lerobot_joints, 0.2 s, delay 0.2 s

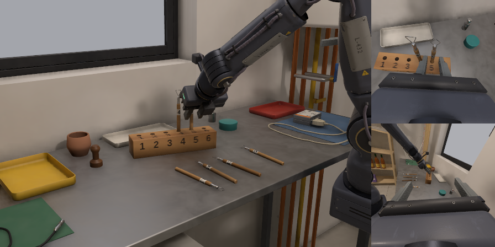R joints 3 -11 -1 138 82 61 33, 328 -57 260, 38 92 -7, 89 -34 31, 110. L joints 20 8 -13 112 50 30 83, 487 365 102, 69 -24 -68, -32 -95 0, 29. Torso joints 483. Camera -305 1031 397, 74 -60 -30, -63 -78 0
{"right_j1.pos": 3.2, "right_j2.pos": -11.5, "right_j3.pos": -0.8, "right_j4.pos": 138.1, "right_j5.pos": 82.2, "right_j6.pos": 61.0, "right_j7.pos": 33.4, "right_grip.pos": 100, "left_j1.pos": 19.6, "left_j2.pos": 8.4, "left_j3.pos": -12.9, "left_j4.pos": 111.9, "left_j5.pos": 50.5, "left_j6.pos": 29.9, "left_j7.pos": 83.1, "left_grip.pos": 26, "t1.pos": 483.3}

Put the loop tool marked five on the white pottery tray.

{"right_j1.pos": 3.2, "right_j2.pos": -11.5, "right_j3.pos": -0.8, "right_j4.pos": 138.1, "right_j5.pos": 82.2, "right_j6.pos": 61.0, "right_j7.pos": 33.4, "right_grip.pos": 100, "left_j1.pos": 19.7, "left_j2.pos": 9.6, "left_j3.pos": -12.4, "left_j4.pos": 111.8, "left_j5.pos": 52.1, "left_j6.pos": 29.0, "left_j7.pos": 81.7, "left_grip.pos": 26, "t1.pos": 483.3}
